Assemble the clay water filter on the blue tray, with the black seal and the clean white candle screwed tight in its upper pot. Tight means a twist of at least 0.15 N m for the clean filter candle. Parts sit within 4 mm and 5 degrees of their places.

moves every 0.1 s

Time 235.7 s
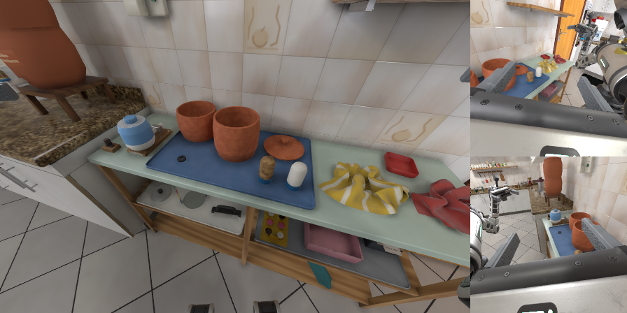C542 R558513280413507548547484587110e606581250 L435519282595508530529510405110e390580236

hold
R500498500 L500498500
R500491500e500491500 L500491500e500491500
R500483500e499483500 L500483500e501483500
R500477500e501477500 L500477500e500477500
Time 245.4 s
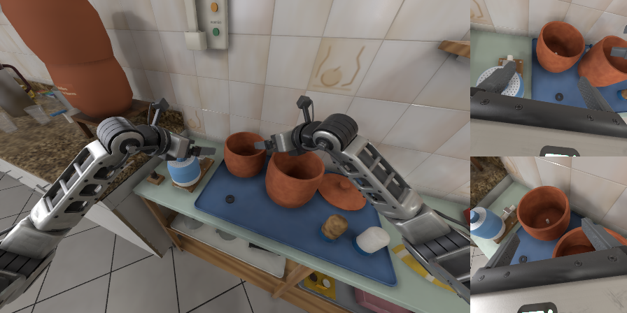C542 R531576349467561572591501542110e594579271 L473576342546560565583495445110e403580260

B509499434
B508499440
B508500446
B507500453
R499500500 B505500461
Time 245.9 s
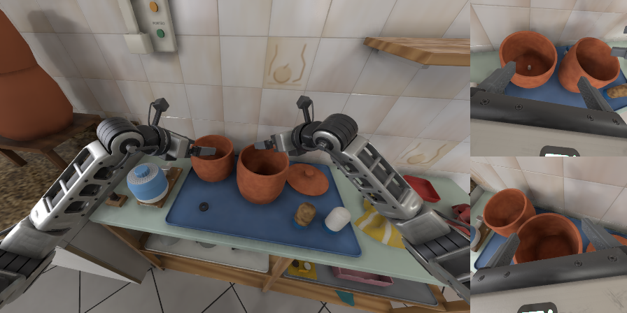C542 R531576349467561572591501541110e595579270 L473576342547560565583495445110e403580261

B504500469
L499499499 B503500477
R499500500 B502500486
R498500501 L498500500
hold
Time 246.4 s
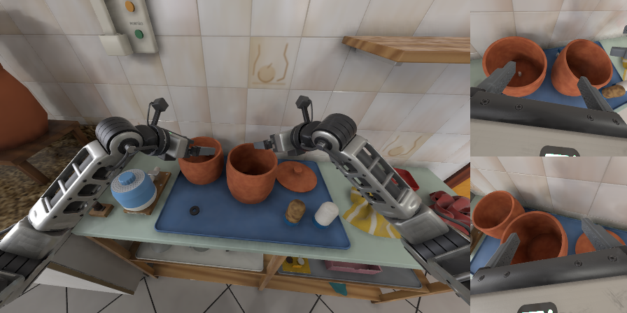C542 R531576349467561572591501542110e595579269 L472575342546560565583495445110e403580263

hold
hold
hold
R491502504498502499489 L493505506496496502486
R481504509495505497468 L486510511491492504469
R469503515492508496500 L482513514489489505500
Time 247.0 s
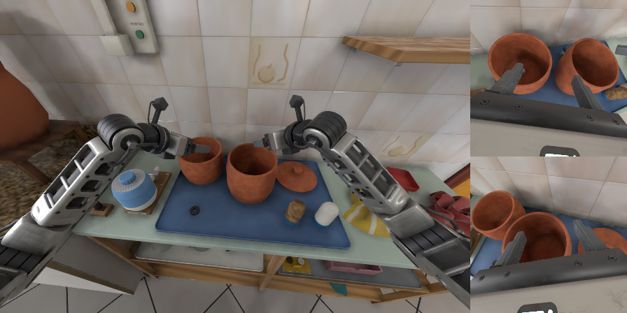C542 R527577351471564571592500538078e590579273 L469577345541566563586494450079e404579265

R462501517490510495478e454485540 L480514515489488506484
R457498516490511494500e456470544 L480513515489488506500
R456497515489511493480e458459543 L480513515489488506483
R456502514489511493500e456456537 L480513515490487507500
R457509512489511494494e453459527 L480513515491486507486
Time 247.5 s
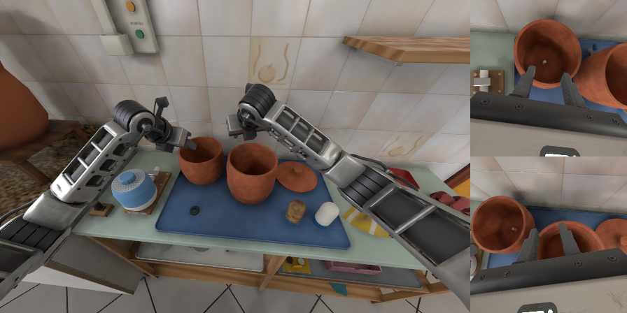C542 R504577360492580560598495520036e566563295 L458585353519581555596497472046e408574273

R460518510490510494500e454463518 L480513515492486507500
R465526508491509495500e456470510 L480512515493486507500
R473528506493507497500e462485502 L480512514494486508500e507488514
R480526504495505498500e469496497 L481511514494487508500e504484514
R486521501497502499500e479500497 L485509511496489506500e503486512
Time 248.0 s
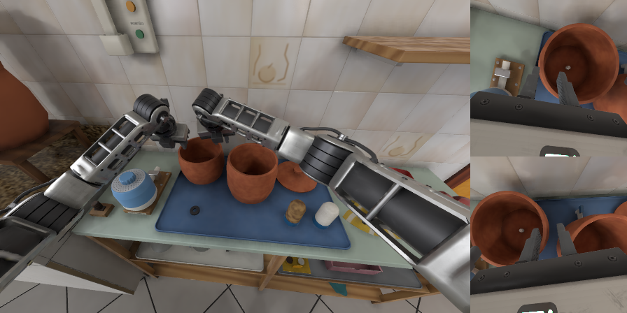C542 R488589364508587548599488505030e544551300 L448591361494589546600508497032e413569280

R491513501498501500500e488499498 L489506508497492504497e502490507
R497506500e495499499 L494503504499496502497e501494504
R499502500500500500500e499499500
hold
hold
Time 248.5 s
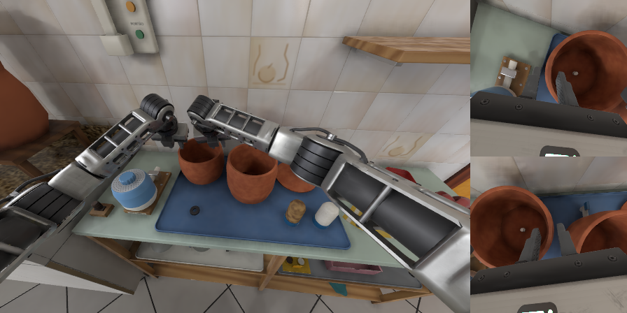C542 R485593364509588546599488504030e540550299 L445593363487589543599512504029e413566282

hold
hold
R502510506 L499510505
R503520511 L498520510
R503526514 L498526513
R502526514e489500497 L497526513
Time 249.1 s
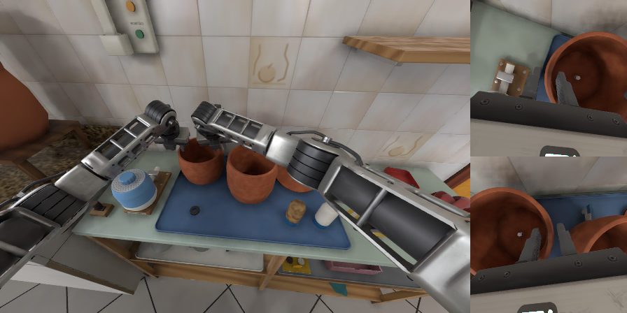C542 R486600368509588546599488504030e538552298 L444600366487589543599512504029e415567282

R502521511 L498521510
R502513508 L498514507
R501507503 L499507503e499497502
Le498497502
hold
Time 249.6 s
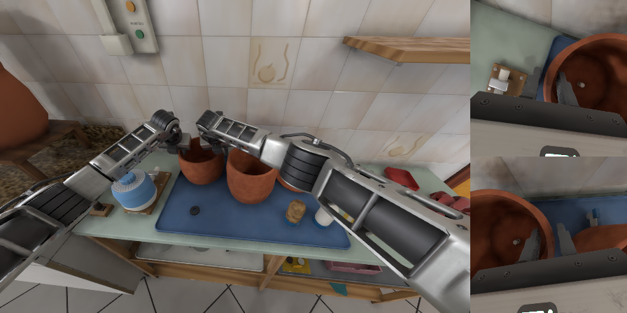C542 R487607372509588546599488504030e535552297 L443607369487589543599512504029e416567283

L500499500500500500500
hold
R500500500500500500470 L500500500500500500471
hold
hold
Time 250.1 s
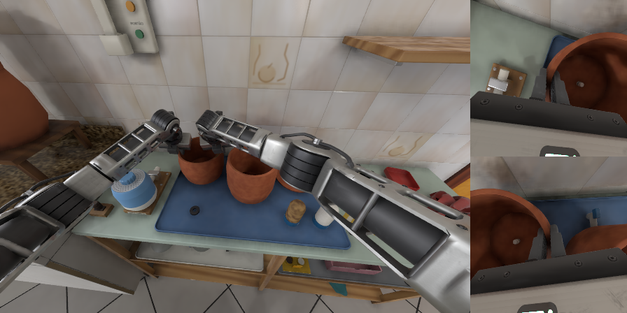C542 R487607372509588546599487505009e535552297 L443607369487589543599512504010e416567283

hold
hold
hold
R500488500 L498488499
R499474498 L498474498
R499456497 L498456497
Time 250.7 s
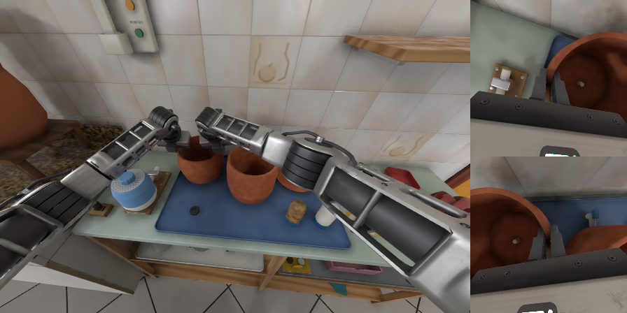C542 R487603371508589546599487507008e536550297 L443603369488590542599512503010e416566283

R501444494 L499444493
R502442493 L501442492
R504444493 L503445492e495475509
R507446492 L506447491e493469509
R512447491 L511448490e496468509
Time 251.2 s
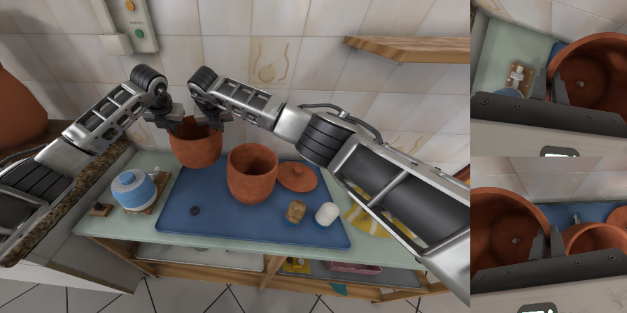C542 R488576367508588546599487507008e542539301 L444576365487590542599513503010e412553288

R521452489 L520453487e502470510
R530458487 L530459486e505468510
R540468486 L539470485e511472511
R546479485 L545480484e516475511
R549489485e548501497 L548490483e519479510
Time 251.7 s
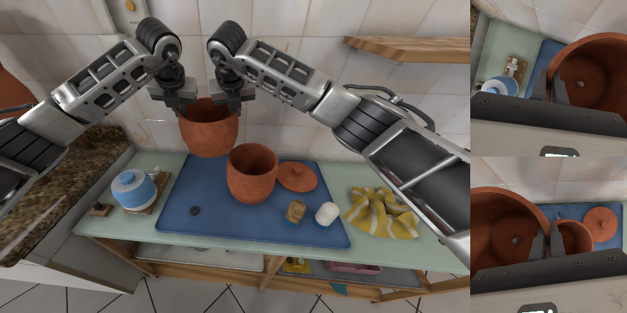C542 R504558360508588547599487507008e560534303 L461558359487590542599513504010e417538293

R549494485e550498493 L549495483e520479509
R550499484e549500490 L549500483e525482508
R549501485 L548502484e527488508
R544502487 L543503486e526490506
R537502489 L537503488e525492505
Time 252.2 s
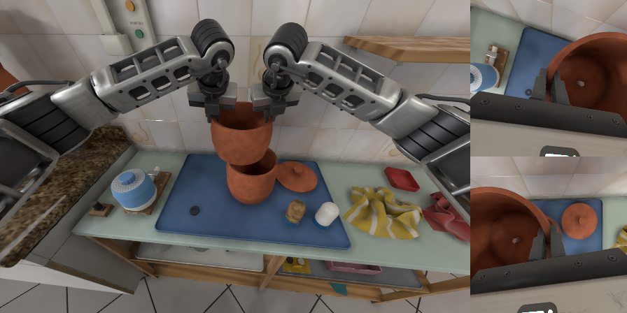C542 R529560353508588547599487507008e585537297 L486560351487589543599513504010e430530298

R527501492 L526502491e518495503
R517499495 L516500494500499499500
R508497497 L507498497
L502498498
hold
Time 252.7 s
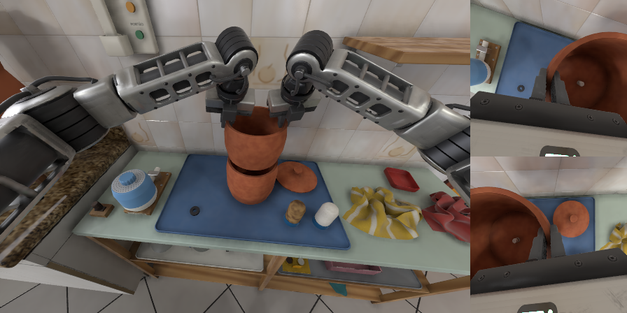C542 R538562350508588546599487507008e593538293 L494562348487590542599513503010e436529299

hold
R501502499 L500502498
R501508498 L500508497
R501511498500503501500 L500512497
R501510499 L500511498
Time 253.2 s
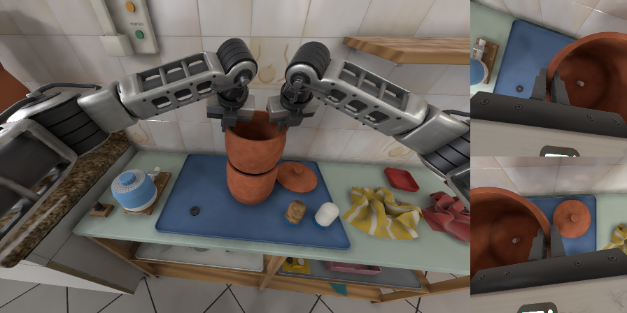C542 R538566350508588547599487507008e594540292 L494566348487590543599512503010e436531299

R500509499 L499510498
R500507499 L499507498
L499503498
R500501499
hold
hold
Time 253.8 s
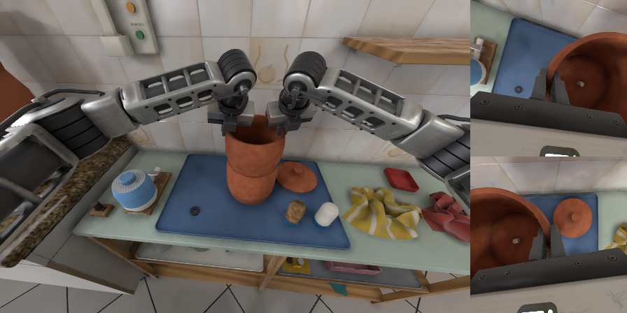C542 R538569350508588546599487507008e594542292 L494569348487589543599513504010e435533299

R501502500501503501522 L500502499500499500520
R501501500
R500501499 L500501498
R499498498500501500500 L500500499
R498490494
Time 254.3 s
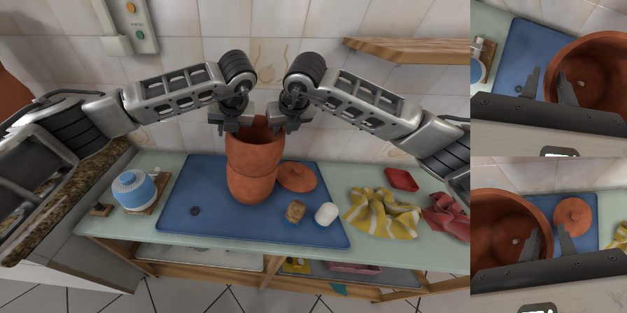C542 R538568350509588546599488504030e594542292 L494569348487589543599513504030e436533299

R498480489 L500498499
R500475484498497500500e506482499 L501490495
R504475481495493499500e511472496 L502481490500500499500
R510481479493490499500e518473491 L502475485498501497500e494481499
R516488478492487499506 L498474481496501494500e483476496
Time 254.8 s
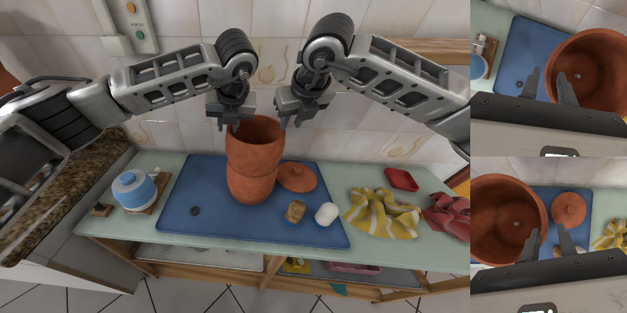C542 R540557340505591541598487516030e598531290 L495560343490591541600509503030e434528299

R521496477493484498500 L489480477495502489500e472487494
R524502477495483497514 L481490475495502486507
R525511478498483496500 L473506475496503487500
R526518480499483495510 L470521476498502489511
R526524482499484494500 L472533480499501494500
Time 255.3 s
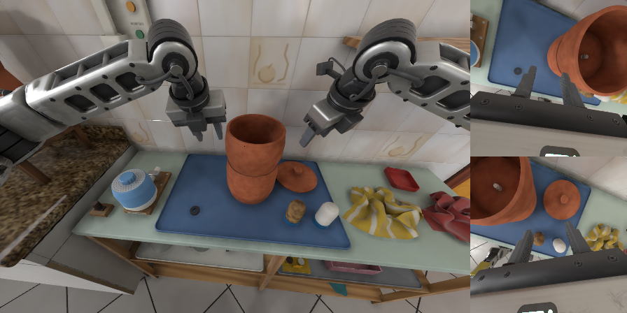C542 R554561329500593536587482547056e613532278 L483562330511593536599488500043e413531292

R525528483500484494511 L476541485500500498505
R524532484500484494500 L480546489
R523535485500484494506 L482548490499500500503
R521537485498484494500 L483548491498500501500
R519537484495484494500 L484549492497500502500
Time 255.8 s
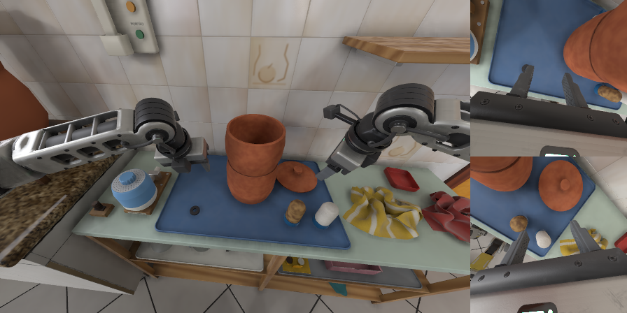C542 R565578321500594535569475568073e623536260 L473584325512593535599488500051e399544283

R518535484493485494500 L486550493494500503500
R516534484491486495500 L486550492491500505500
R513531485489488497500 L486549492487500505500
R511529486487489498500 L488548492485500505500e506512501
R510526487486489498500 L490542492485500504500
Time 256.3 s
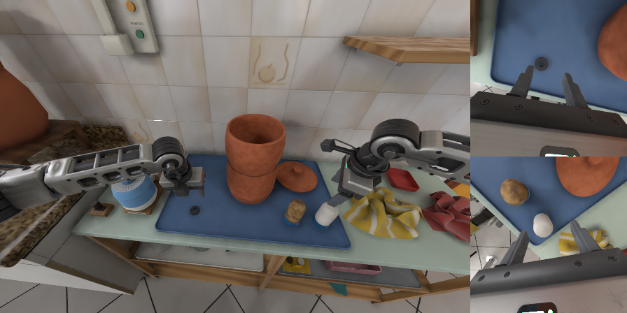C542 R573597312500599515546487588073e626538254 L465613320503599514600497501051e399553279

R509524489487490499500 L493533493487500504500
R506518491489492499500 L495522495490500503500
R504513493492495500500 L497514497493500502500
R502506497496497500500 L498507499
R501502499 L499502500499500500500
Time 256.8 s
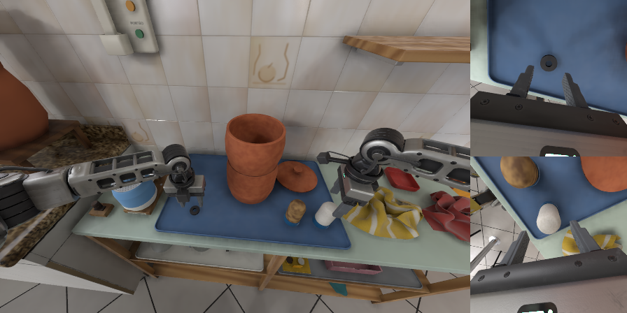C542 R576604308500600500535500594073e625540256 L463622318500600500600500501051e403557281

hold
hold
R500509501 L500507501
R500519501 L500514501
R500525500e498504503 L500517501
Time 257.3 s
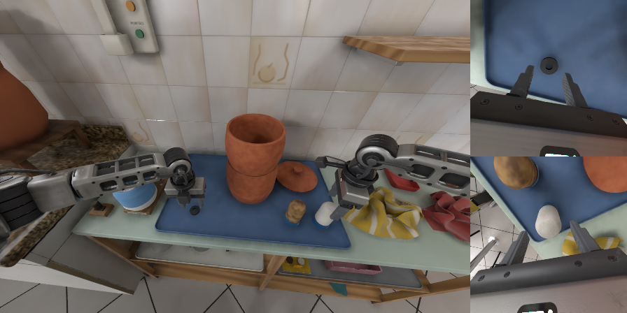C542 R576608308500600500536500593073e624542256 L463625318500600500600500502051e403558280

R500527500 L500515501
R500527500 L500514500
R500526499 L500513501
R500519500 L500511500
R500512500 L500507500
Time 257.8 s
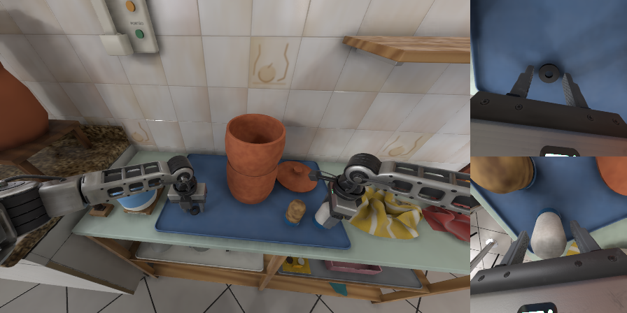C542 R576622308500600500535500594073e623545258 L463633318500600500600500501051e405561280

R500506500 L500503500
hold
hold
R500499500500500500460 L500500500500500500476
R500499500500500500460
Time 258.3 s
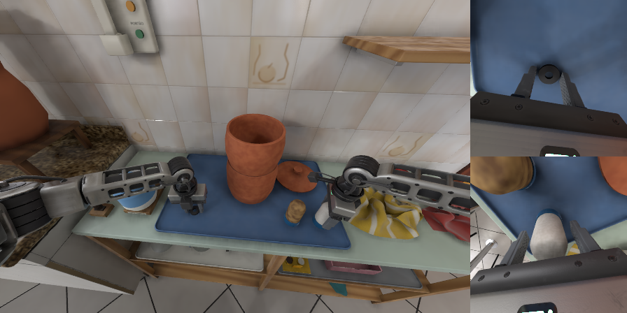C542 R576623308500600500535500594059e623546258 L463634318500600500600500501035e405561280

R500500500500500500460
R500500500500500500460
R500500500500500500490
R500500500500500500490
R500500500500500500490 L500500500500500500494
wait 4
R500491501501498500500 L501489501502500499500
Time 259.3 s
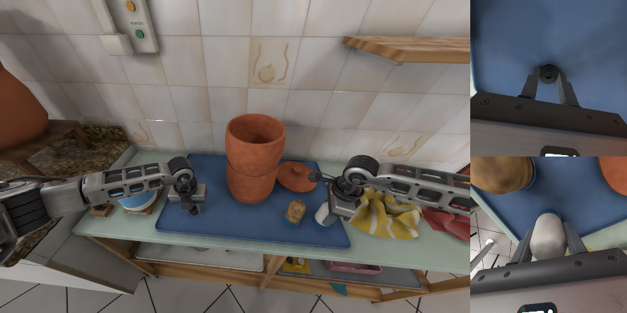C542 R576623308500600500535500594049e623546258 L463633318500600500600500501031e405561280

R500483502502494499500 L502476502504500498500
R499481503503490499500 L504462504509500496500
R498484504503487499500 L507455506513500495500
R498486505504485499500 L509450508515500494500
R497487506504484499500 L510449508514500494500
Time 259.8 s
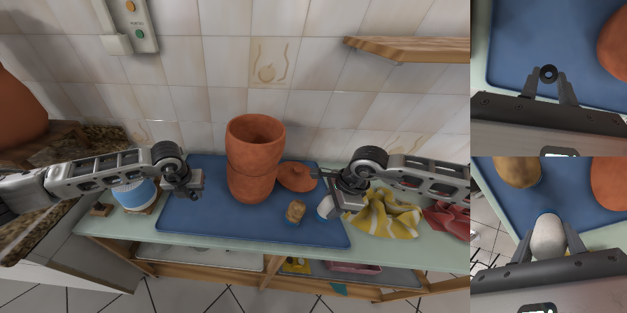C542 R575614310501600506514494599049e624543257 L466611322509597521600491501031e398555278

R497487506504484498500 L511448509512500495500e493481502
R497487506504484498500 L513448509511500496500e498480506
R497488507505485498500 L514449509508500496500
R497488507505485498500 L515449508505500497500
R496487507504484497500 L516450509
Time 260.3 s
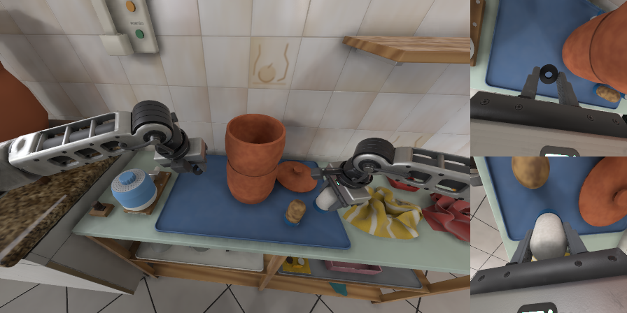C542 R573607314502599515484485598049e624541257 L474583326515592536599484499031e398545281

R496487508504484497500 L517451510501500500500
R496488508504485497500 L520453511
R496488508504485496500 L523455511
R496488508504485496500 L527459513499500501500
R496488508504485496500 L532464516497500501500
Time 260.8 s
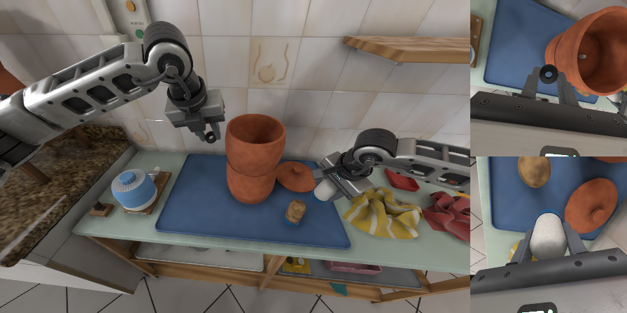C542 R571601318503597523456481588049e624540258 L486559333514593535599485499031e412533292

R497487507504485496500 L538475519492500503500
R496487507504485496500 L541486520488500505500
R497489508504485495500 L540497519486500506500
R496489508504486495500 L538504517487500506500
R496489507503487496500 L533507515488500505500
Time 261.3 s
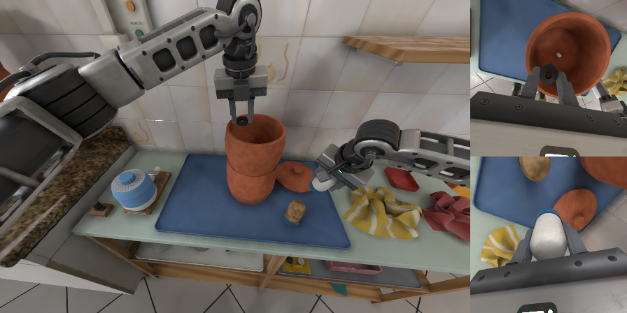C542 R569595322504595531432480571049e623539260 L507554342505599512600495501031e443523299

R496489506503488496500 L528508513490500504500
R497490506503489496500e499495503 L521508511492500504500
R498492505503491496500e499494503 L515506508494500503500
R499495503502494497500 L508504505
L502502502499499500500
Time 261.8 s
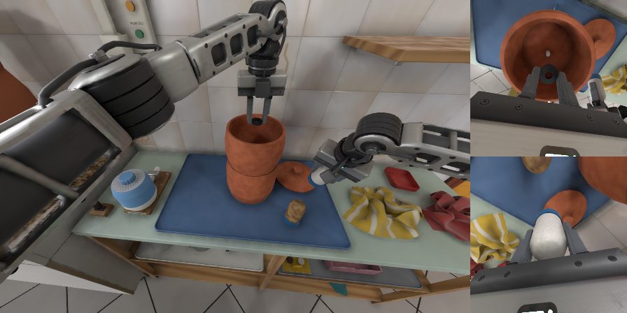C542 R568591325505593536420482558049e623537261 L516557346500600500600500501031e467519295

R499499500
L500500501500500500500
hold
L500500500
R500499500500496499500 L499506499
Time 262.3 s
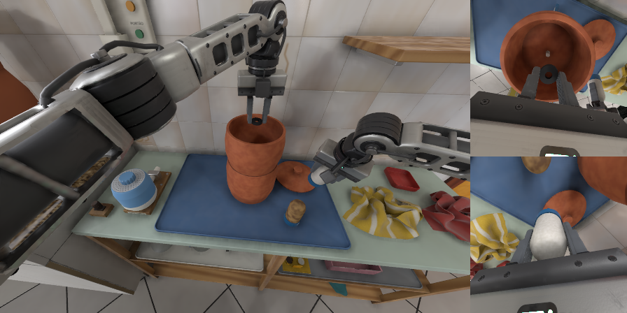C542 R568591325505593536420482557049e623537261 L516557346500600500600500502031e468519295

R500499500499491497500 L499518499
R500500500499487495500 L500530500
R500500500499484494500 L500539500
R500499500499483494500 L500541500
R500499500500483494500 L499539500
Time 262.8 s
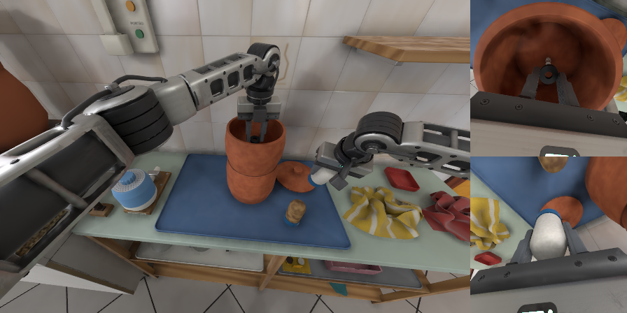C542 R568591325504593535406491534049e623537261 L516575346500600500600500502031e464528297

R500500500500484493500 L500531500
R500500500499484493500 L500523500
R500499500499483494500 L500516500
R500499500499483494500 L500512500
R500499499499484494500 L500511499
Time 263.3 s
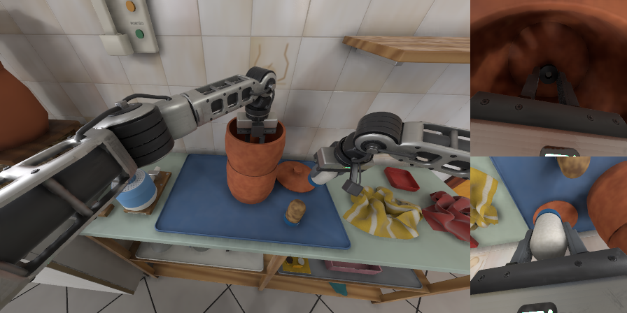C542 R568591325504593535400503503049e623537262 L516585346500600500600500502031e463534298

R500500500499484494500 L500513499
R500501501500484493500 L500516500
R500500501500484493500 L500516500
R500499500499485495500 L500513500499500500512
R500500500499489496500
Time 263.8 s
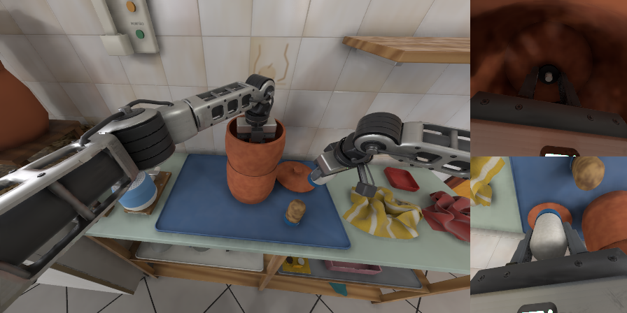C542 R568591325504593536404514475049e623536262 L516590346500600500600500502044e463536297

R501500501500493497500 L500506500
R500499500500497499500 L500498500
L500495500
L500492500
L500491500
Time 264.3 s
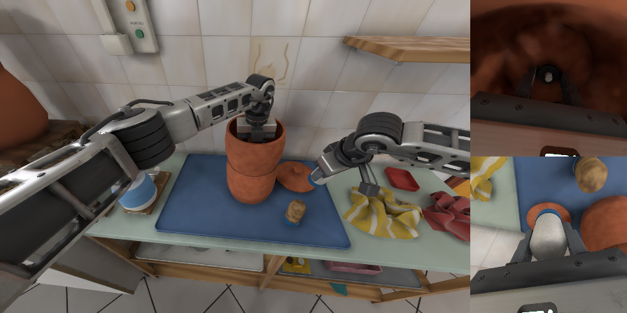C542 R568591325504593536406516471049e623536261 L516588346500600500600500502044e463536297

L500492500
L500496500500500500473
hold
L500503500
L500506500
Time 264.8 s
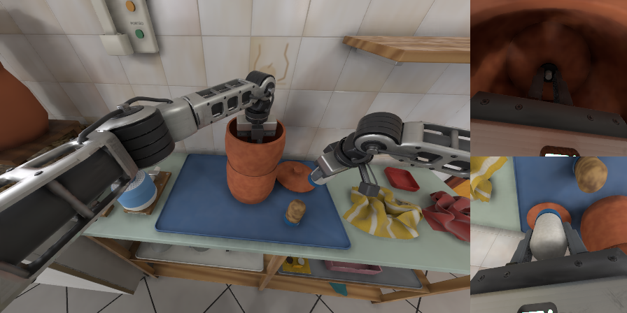C542 R568591325504593536406516471049e623536261 L516587346500600500600500502017e463535297

L500509500
L500512500
L500515500
L500515500
L500512500
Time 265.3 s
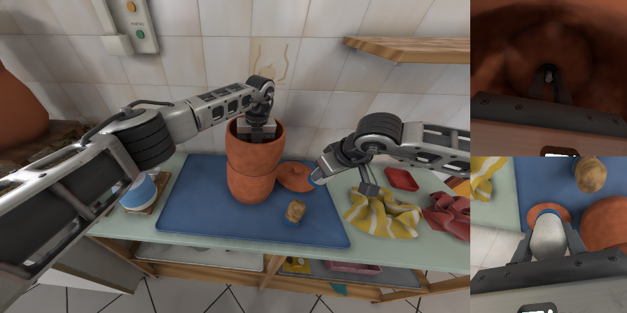C542 R568591325504593536406516471049e623536262 L516589347500600501600500502017e463537298

hold
L500513500
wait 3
R500500502
R500500503
hold
hold
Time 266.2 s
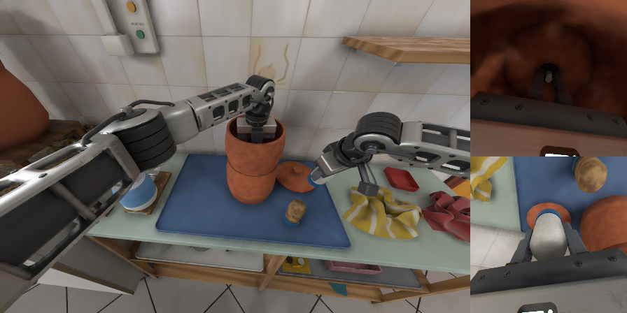C542 R568591325504593536406516471049e623536262 L516589347500600500600500502017e464536298

hold
L500495500
R500499502 L500477500
R497488503499499501500 L500458500
R492475504499499502500 L500450499
R487463507499499503500 L500450500
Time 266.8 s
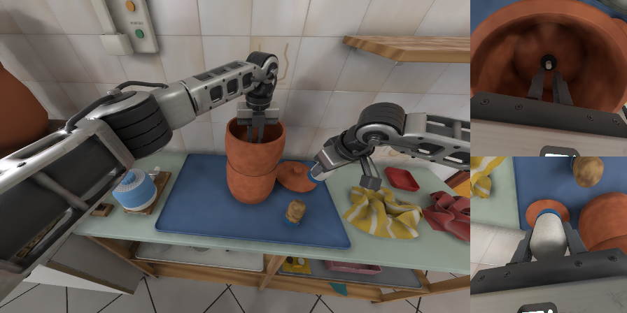C542 R566586326503594535406514470049e622535263 L516574346500600500600500502017e464529298

R484455510500498504500 L500455500501500500500
R482449512501497504500e491484517 L498465498506500497500
R480448513502498504500e488482519 L496475496511500494500
R478449514502498502500e484483523 L492483493513500492500
R476452515e480482526 L489487487514500492500
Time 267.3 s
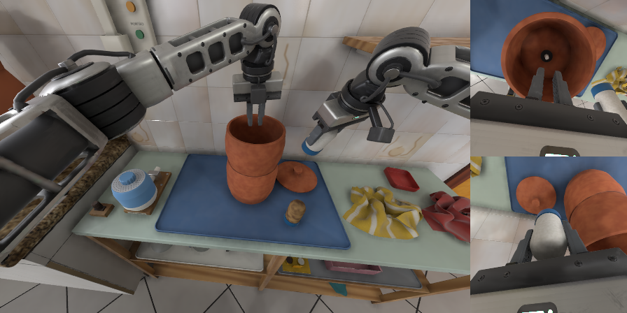C542 R557560332495593536406508466049e616528273 L514557345507599514600492501017e452522299

R470457516501499500500e473481530 L483490477513500492500
R464464518500498499500e466479532 L478493468511500493500
R457475519498498498500 L473500462507500496500
R453486520494499498500 L470507459
R453498518489499498500 L470515460e465515491
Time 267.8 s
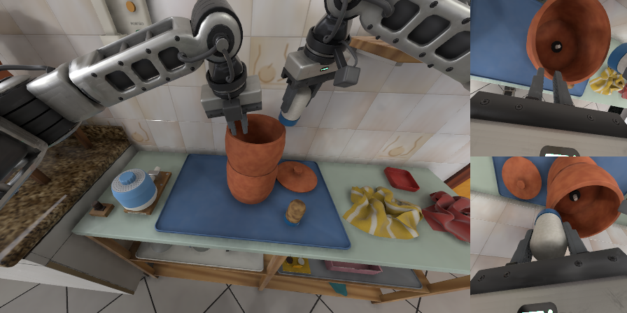C542 R536543342496595532407509463049e596517290 L502555328517594531598483500017e426526297

R455505515484498498500 L472521462499501501500
R461508512483498498500e446489519 L476522467
R468508510484499498500e449489513 L481519474500500501500
R477505508488500498500e458494508 L487515482
R485504504492500499500e471499505 L492510488501500500500
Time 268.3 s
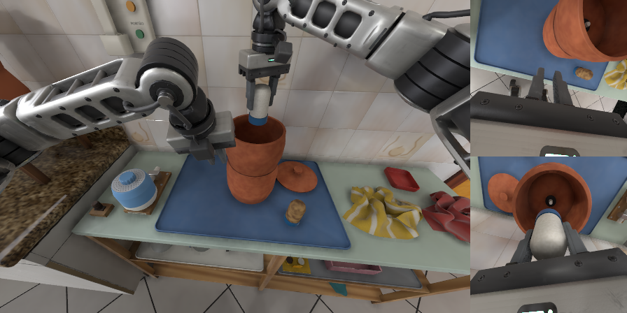C542 R517546348500600503409501460049e568513300 L490565312516594531599483499017e412533292

R494502502e488500502 L497505494
R499501501499500500500
hold
R500500500
hold
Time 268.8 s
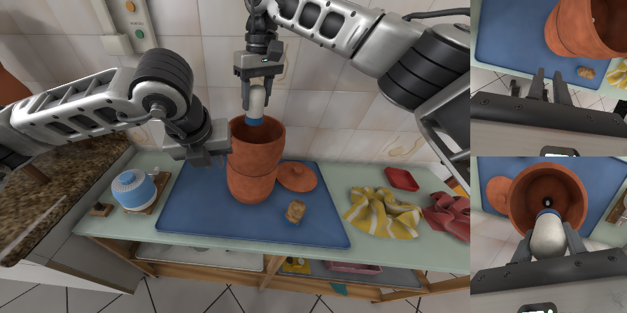C542 R515547349500600500409500459049e565513301 L489566311516593532599483499017e411534291

hold
R501499499
R500499498
hold
hold
hold
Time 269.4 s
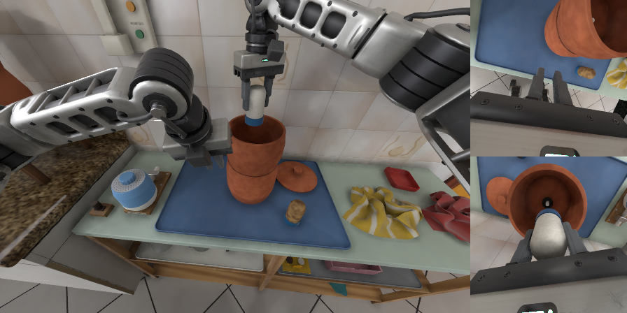C542 R515547348500600500409500459049e565513301 L489566311516593532599483499017e411534291

R501510497
R503521495
R504531495
R503535495
R502537496
